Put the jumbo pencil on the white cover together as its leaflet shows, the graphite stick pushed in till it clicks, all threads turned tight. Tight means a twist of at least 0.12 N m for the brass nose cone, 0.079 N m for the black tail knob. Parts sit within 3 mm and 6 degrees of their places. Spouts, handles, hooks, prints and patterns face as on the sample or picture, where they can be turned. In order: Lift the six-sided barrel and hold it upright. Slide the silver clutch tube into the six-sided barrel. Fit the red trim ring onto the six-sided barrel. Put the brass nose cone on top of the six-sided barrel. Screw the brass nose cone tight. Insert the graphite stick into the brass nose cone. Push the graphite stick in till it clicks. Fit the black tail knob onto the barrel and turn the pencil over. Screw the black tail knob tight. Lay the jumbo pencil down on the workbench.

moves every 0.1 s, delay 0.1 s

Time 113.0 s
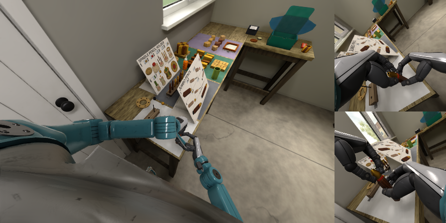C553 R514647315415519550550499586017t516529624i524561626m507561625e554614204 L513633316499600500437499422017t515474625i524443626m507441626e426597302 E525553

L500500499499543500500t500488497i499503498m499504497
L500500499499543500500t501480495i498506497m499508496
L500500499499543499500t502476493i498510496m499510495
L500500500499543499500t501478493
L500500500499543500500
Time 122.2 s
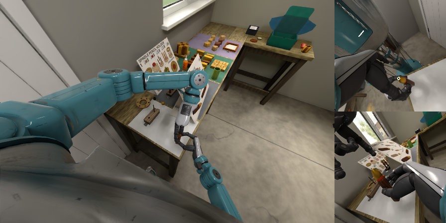C553 R514647315415519550550499586017t517529624i524562626m506561625e554614204 L513621315499600499534501594071t516512623i515395624m506456575e457568325 E525553

hold
hold
Rt501522492
hold
hold
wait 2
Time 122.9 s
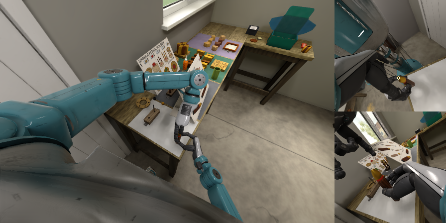C553 R514647315415519550550499586017t516529624i524561626m506561625e554614204 L513621315499600499534501594071t516512623i515395624m506456575e457568325 E525553

hold
L500490500500495500500t500488502i500512502
L500479500500489500500t500484501i500517498
L500468500500483500500t499483495i499516495
L499461501500479500500t500486489i500512488
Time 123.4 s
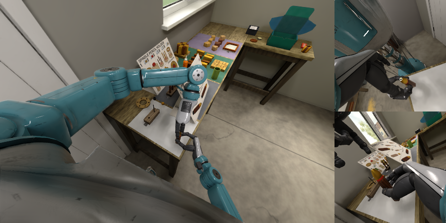C553 R514647315415519550550499586017t516529624i524561626m506561625e554614204 L513615315499600499524501597052t516500624i515410624m506456575e455567326 E525553

L496460506500476500500t501488484i501512485
L492464512500476500500t501490487i501510489e473484507
L487472520500475500500t500495492i500503494e470485505
L484480525500475500500t499499499i500499500e468489502
L481488529500474500500t500492498i501506498m500500498
